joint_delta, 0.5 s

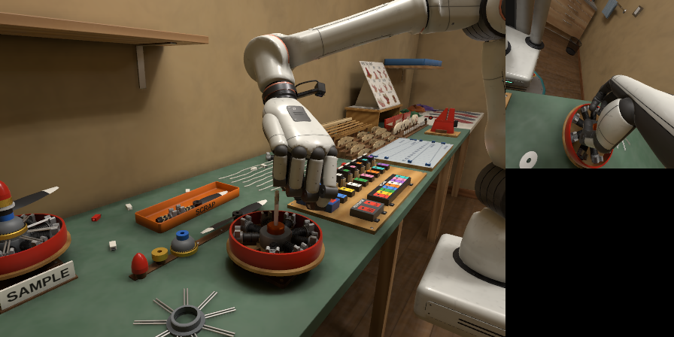R joints -33 12 96 -2 109 -159, 371 335 97, 2 4 -100, -87 49 0, 11, tips 24 43 154, 25 89 156, 9 62 105, -14 57 94, -31 57 83. Torso joints 327. Base. Camera 111 821 334, 59 -76 -29, -79 -62 1

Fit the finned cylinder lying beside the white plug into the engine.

R544479529531462540502t500499500i500502500m500500500r500500500l501499502
